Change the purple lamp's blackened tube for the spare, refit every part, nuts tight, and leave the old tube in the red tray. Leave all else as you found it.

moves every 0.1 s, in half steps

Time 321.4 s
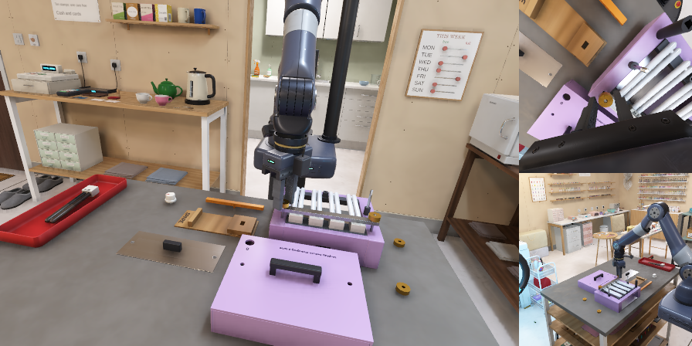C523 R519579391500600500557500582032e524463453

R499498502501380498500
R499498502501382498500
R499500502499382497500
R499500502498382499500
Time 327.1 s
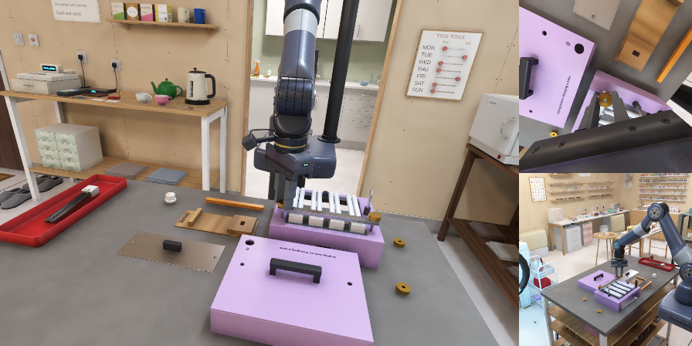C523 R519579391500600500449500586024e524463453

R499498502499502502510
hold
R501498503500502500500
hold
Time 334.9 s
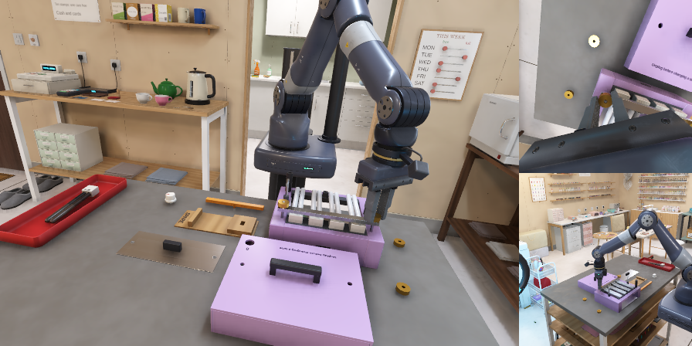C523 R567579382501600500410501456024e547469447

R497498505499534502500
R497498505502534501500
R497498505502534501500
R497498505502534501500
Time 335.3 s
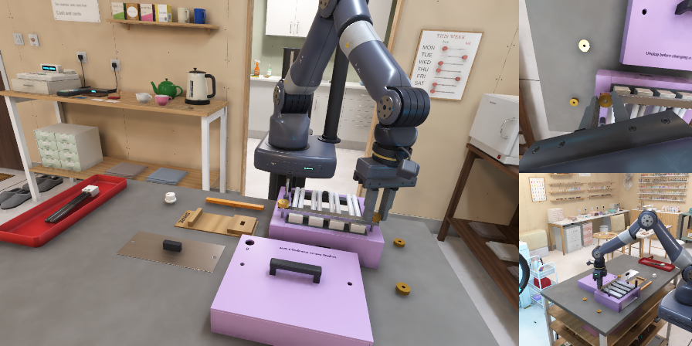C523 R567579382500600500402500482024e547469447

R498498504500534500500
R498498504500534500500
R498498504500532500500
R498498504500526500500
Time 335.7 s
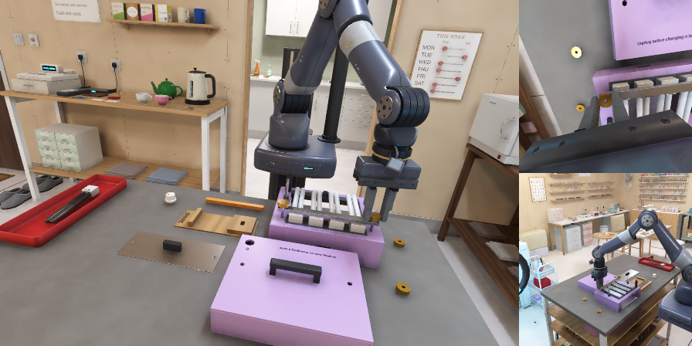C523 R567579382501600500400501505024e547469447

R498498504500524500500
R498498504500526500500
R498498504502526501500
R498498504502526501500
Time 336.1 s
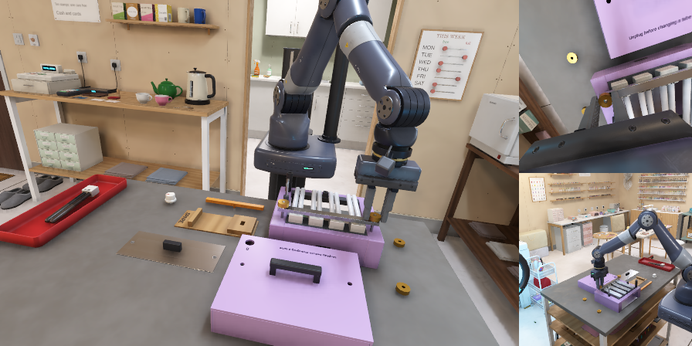C523 R567579382500600500402500522024e547469447

R499498502500496500500
hold
hold
hold
hold
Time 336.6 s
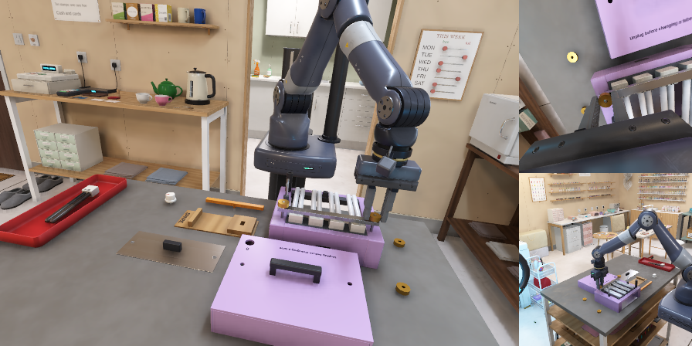C523 R567579382500600500402500518023e547470447

R499498502498524499500
R499498502498548499500
R499498502500554500500
R499498502500546500500
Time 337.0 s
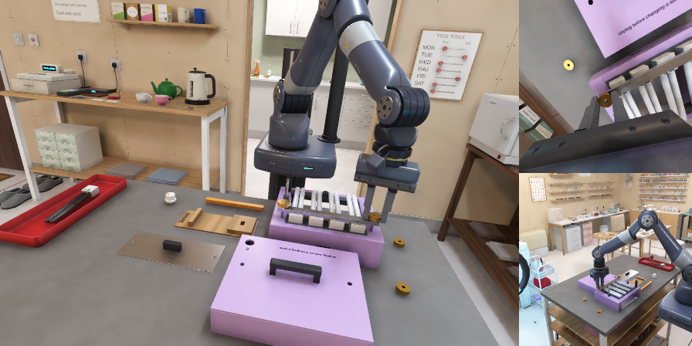C523 R567579382500600500409500542023e547469447

R499498502500528500500
hold
hold
R499498502500502500511
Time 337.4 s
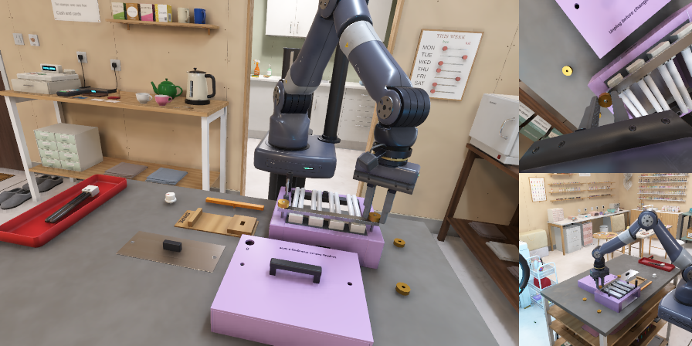C523 R567579382500600500414500552023e547469447

hold
hold
hold
hold
hold
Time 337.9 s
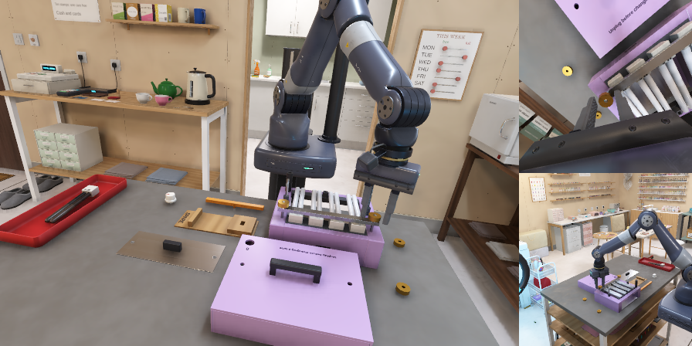C523 R567579382500600500415500552034e547470447

R496478503
R496458504498502499500
R483452512498508499500
R464458522500514500500
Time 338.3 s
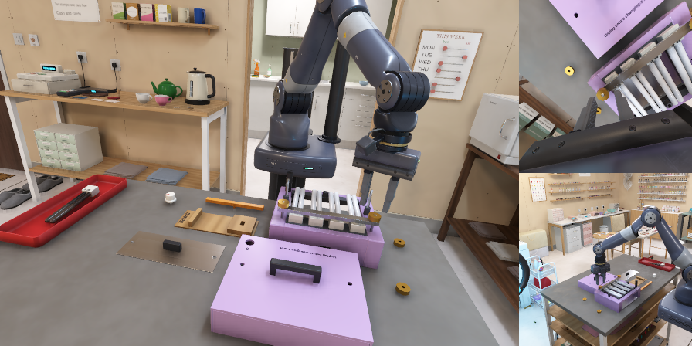C523 R564571384501600499417501556034e545466450

R441466537500524500500
R421476550500534500500
R412482554500538500500
R411488556500538500500
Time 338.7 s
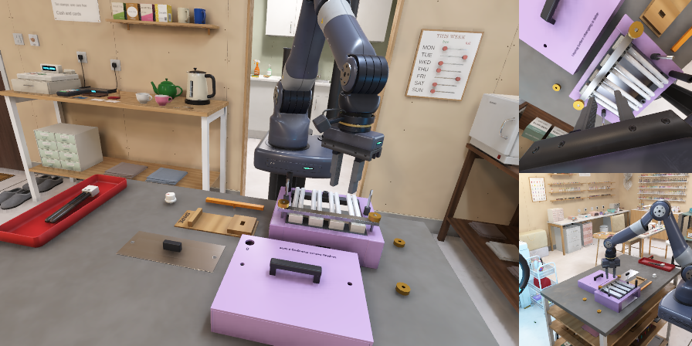C523 R548566394501600499433501574034e537458460

R411492556500538500500
R411496556502538501500
R412498554502538501500
R415502553500538500500
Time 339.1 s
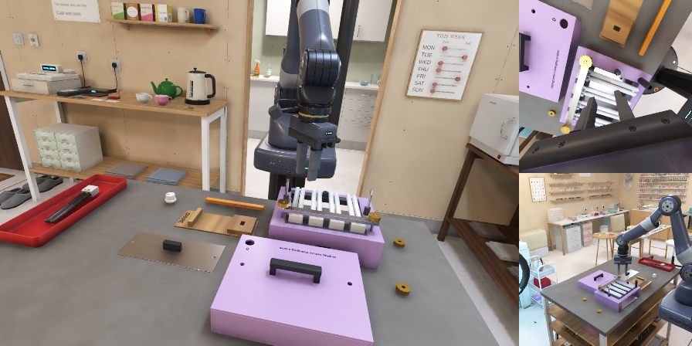C523 R529566405501600499457501590034e530453469

R411504556500538500500
R412506554502538501500
R412510554501538503500
R414514555501538503500
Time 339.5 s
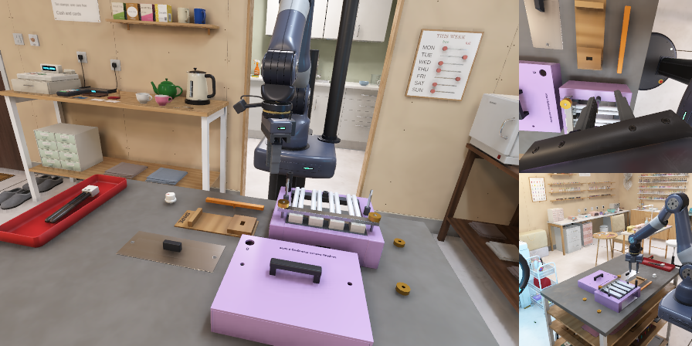C523 R510568417501600499485501599034e523451475

R414518555500538500500
R415524553500536500500
R422534548502534501500
R435540539502528501500
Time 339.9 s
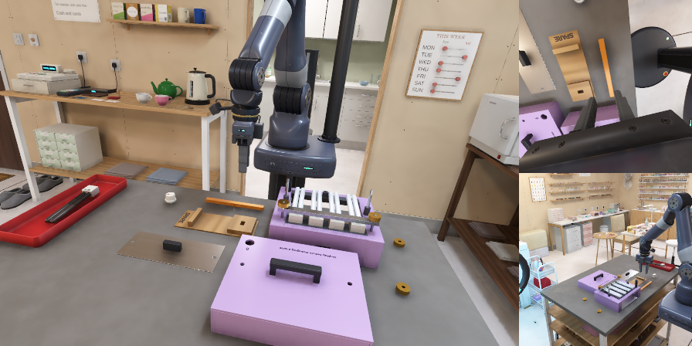C523 R493574427501600500511500599034e516451477

R458540526501518503500
R479532514499508502500
R493518505
R497506501
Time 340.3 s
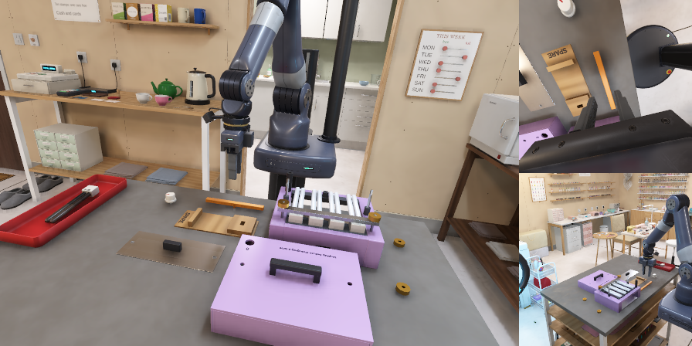C523 R488580430501600499517501599034e511453474

hold
hold
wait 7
R501518503
R501536503
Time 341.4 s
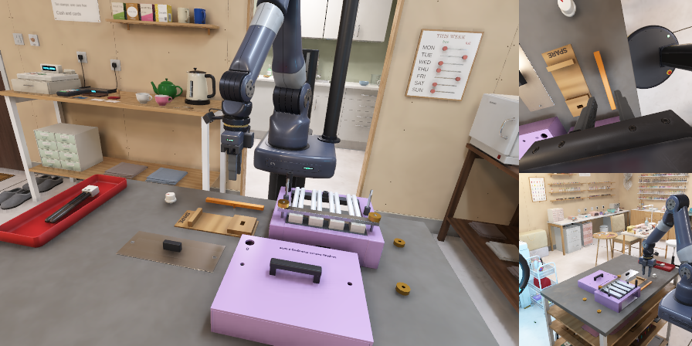C523 R488581430500600499517501599034e510454473

R502554501
R502564501500502500500
R501568503
R501562503
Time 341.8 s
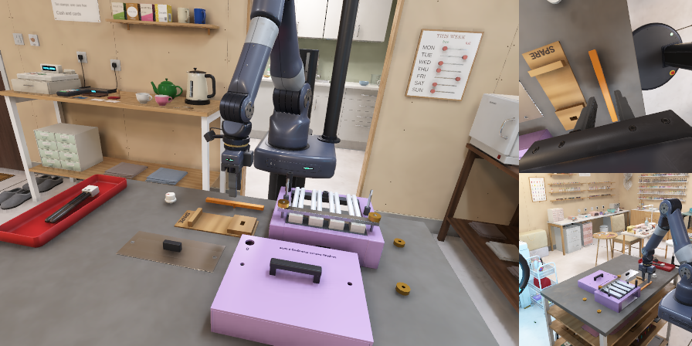C523 R489595430500600500518500598034e505460462

R499548502
R500530500
R500514500
hold
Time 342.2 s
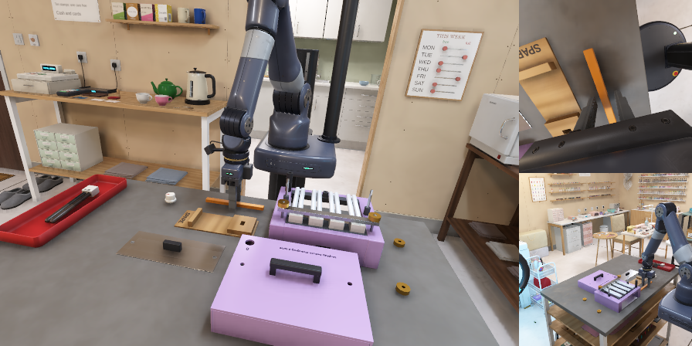C523 R489602430500600500518500598034e502465457

hold
R499498502500500500472
hold
hold
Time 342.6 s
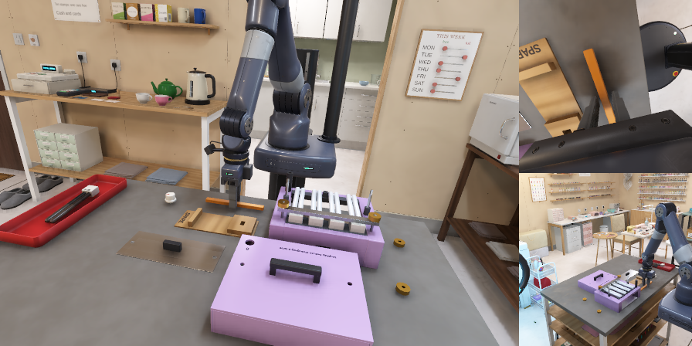C523 R489602430500600500518500598021e502465457

hold
hold
hold
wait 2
R500478500
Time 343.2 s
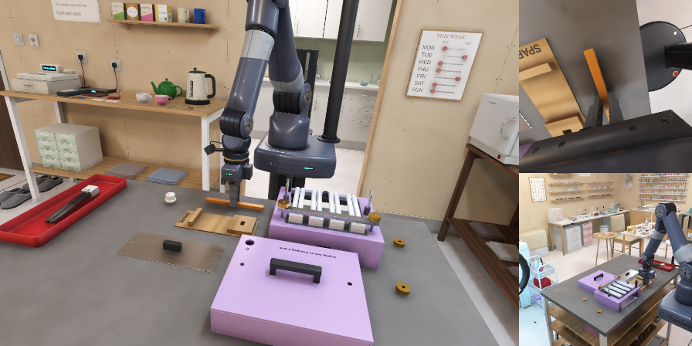C523 R489602430500600500518500598013e502465457

R502454501
R506426501
R511408501
R519400498
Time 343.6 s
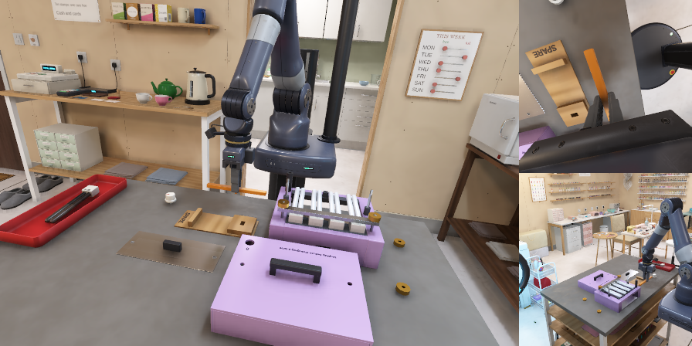C523 R490588430500600499518501598013e509456468

R531402496
R547408490
R562416489
R573432488
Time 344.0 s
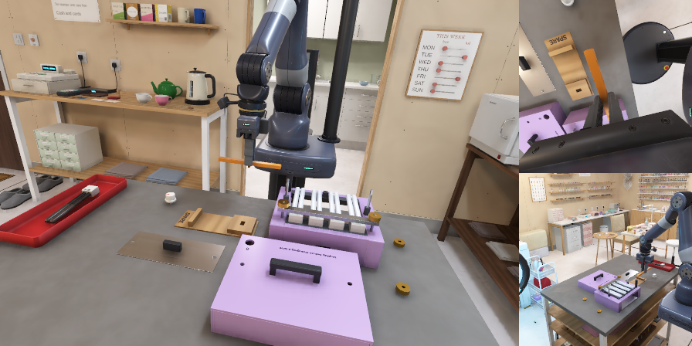C523 R500568428500600499518501598013e520449483

R584444484
R594462483
R601476482500498500500
R601492482
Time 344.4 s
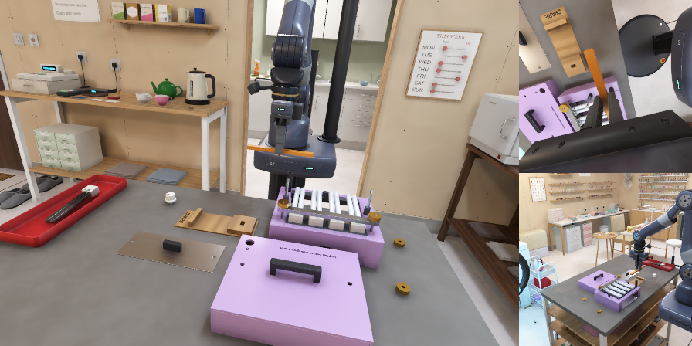C523 R520559425499600500517500598013e527447489

R601504482
R599518481
R597528482
R577538485
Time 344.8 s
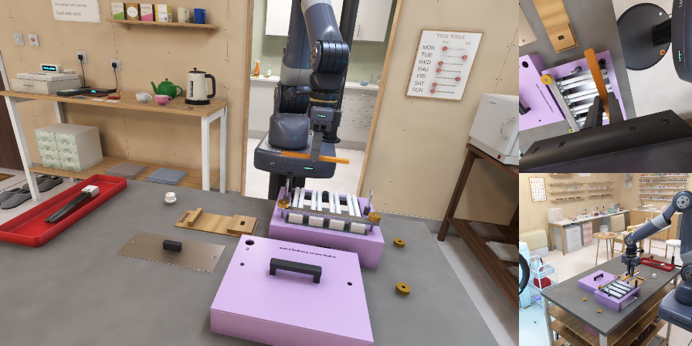C523 R541562421499600500517500599013e532448484

R555544490
R527554496
R507562499
R499554502
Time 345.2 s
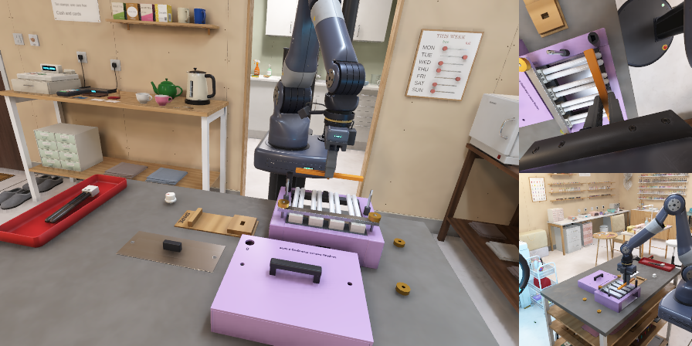C523 R549573419500600500517500599013e536451474

R497538501
R497518501
hold
R499498502
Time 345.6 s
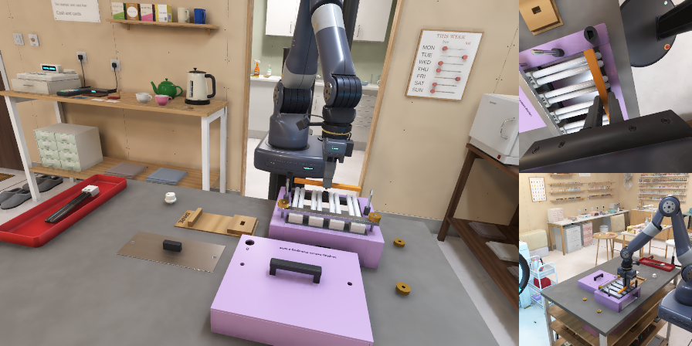C523 R549578419500600500517500599013e537453470

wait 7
R499500502
R499502502500502500500
R499506502
R499510502
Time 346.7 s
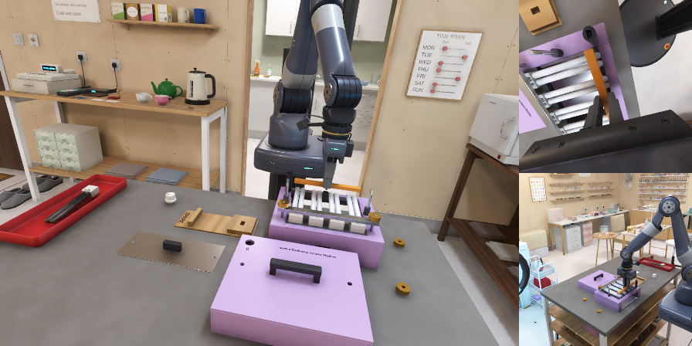C523 R549579419500600500518500598013e537453469

R499512502
R499510502
R499510502
R499510502
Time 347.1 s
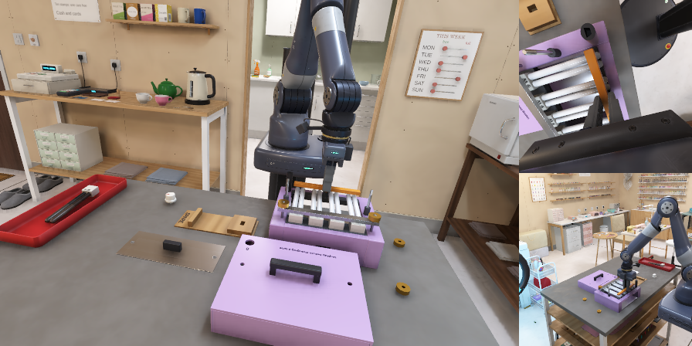C523 R549581419500600499518501598013e538454468

R499510502
R499508502
R499508502
R499500502500500500500
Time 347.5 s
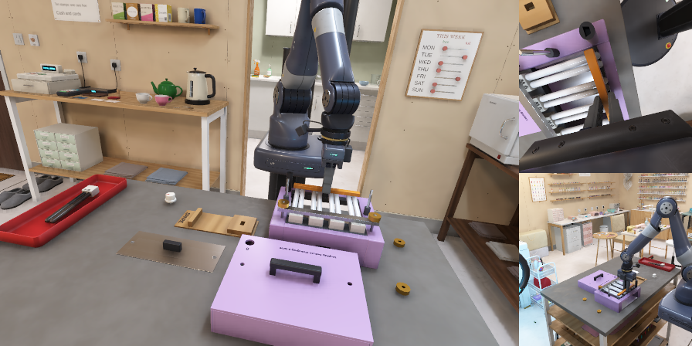C523 R549582419501600499518500598013e538454467

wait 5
R499506502
R499512502
R499516502
R499522502
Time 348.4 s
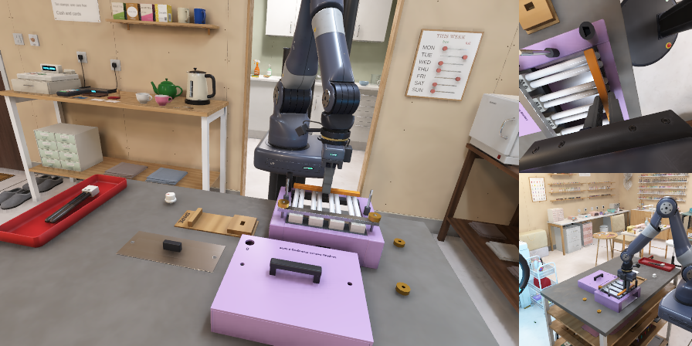C523 R549582419501600499518501598013e538454467

R499522502502500501500
hold
hold
R499516502
R499508502
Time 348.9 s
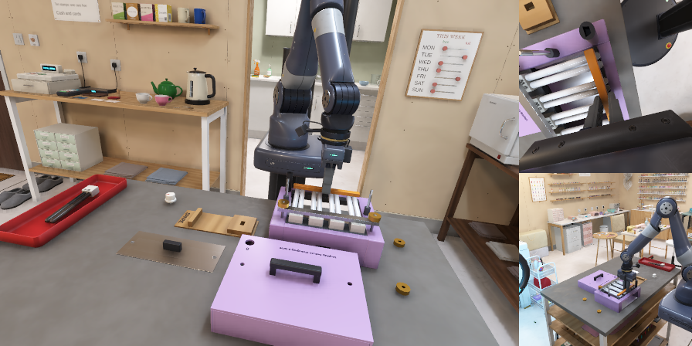C523 R549582419500600499518500598013e538455466

R499502502
R499498502
R499496502
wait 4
R499498502500500500500
hold
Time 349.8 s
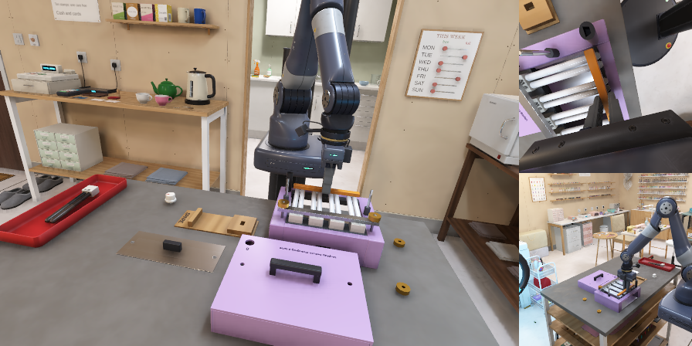C523 R549582419501600500518500598013e538454467

hold
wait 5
R499498502500500500521
hold
hold
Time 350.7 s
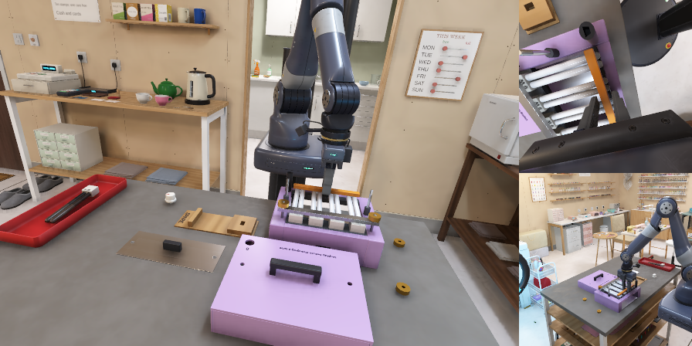C523 R549582419500600500518500598031e538454467

hold
hold
hold
R499478502
R496454500
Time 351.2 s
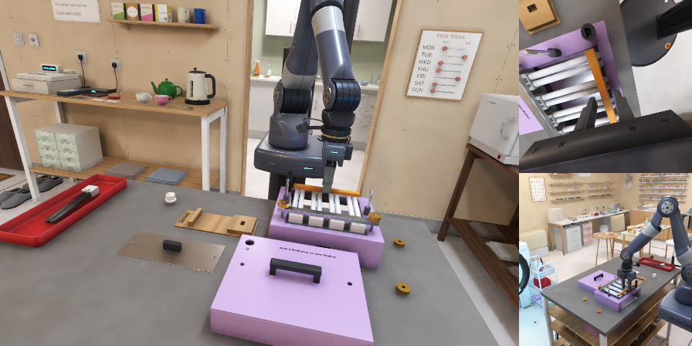C523 R549579419500600500518500598034e537454468

R479440494
R455442482
R430454469
R412470462
